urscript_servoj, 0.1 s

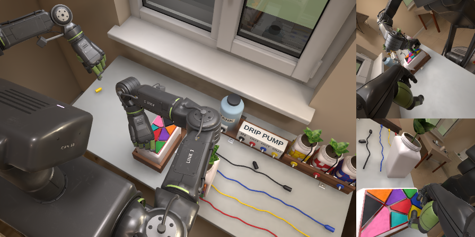R joints 77 -4 -100 77 -79 108 37, 338 21 110, -1 0 -100, -66 -75 0, 15, tips 17 26 105, 17 69 106, 6 43 75, -10 40 66, -22 39 59. L joints 92 63 -97 86 128 -79 -84, 443 302 225, 1 0 -100, 21 98 0, 22, tips 15 -21 124, 15 -73 126, 6 -44 74, -9 -40 66, -21 -39 59. Torso joints 444. Base. Camera -13 -287 1032, 45 24 -86, 46 -89 0
servoj([1.3455, -0.0762, -1.7518, 1.3468, -1.3757, 1.8910, 0.6386]) # right
rq_move(215) # right
set_thumb([0.017, 0.026, 0.105]) # right
set_index([0.017, 0.069, 0.106]) # right
set_middle([0.006, 0.043, 0.075]) # right
set_ring([-0.010, 0.040, 0.066]) # right
set_little([-0.022, 0.039, 0.059]) # right
servoj([1.6106, 1.1027, -1.6958, 1.5059, 2.2333, -1.3821, -1.4721]) # left
rq_move(196) # left
set_thumb([0.015, -0.021, 0.124]) # left
set_index([0.015, -0.073, 0.126]) # left
set_middle([0.006, -0.044, 0.074]) # left
set_ring([-0.009, -0.040, 0.066]) # left
set_little([-0.021, -0.039, 0.059]) # left
set_torso([0.444])
set_base([0.000, 0.000, 0.0000])

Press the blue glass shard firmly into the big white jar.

servoj([1.3337, -0.0815, -1.7617, 1.3299, -1.3831, 1.8824, 0.6252]) # right
rq_move(214) # right
set_thumb([0.017, 0.025, 0.107]) # right
set_index([0.017, 0.068, 0.109]) # right
set_middle([0.006, 0.043, 0.074]) # right
set_little([-0.021, 0.039, 0.059]) # right
servoj([1.6108, 1.1004, -1.6955, 1.5016, 2.2343, -1.3844, -1.4730]) # left
rq_move(195) # left
set_index([0.015, -0.072, 0.126]) # left
set_middle([0.006, -0.044, 0.075]) # left
set_ring([-0.009, -0.040, 0.067]) # left
